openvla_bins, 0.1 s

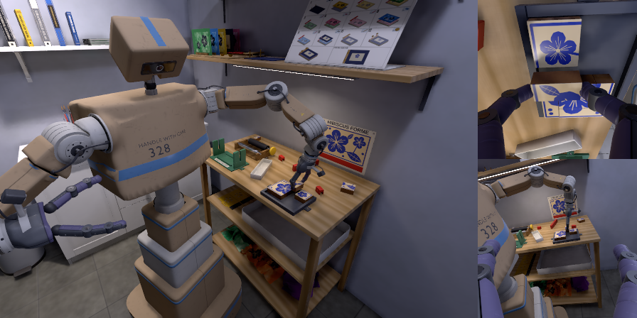R -281 89 481, 73 -26 63, 65 55 -53, 126, tips 0 -74 146, 0 74 147. L 260 111 1008, -14 78 61, -78 30 -56, 48, tips 0 32 145, 0 -33 146. Base. Camera 634, -1 -89 -46

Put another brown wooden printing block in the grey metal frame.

128 128 128 128 128 128 255 128 128 128 128 128 128 128 129 129 129 129 128 67 128 128 128 128 128 128 128 128 128
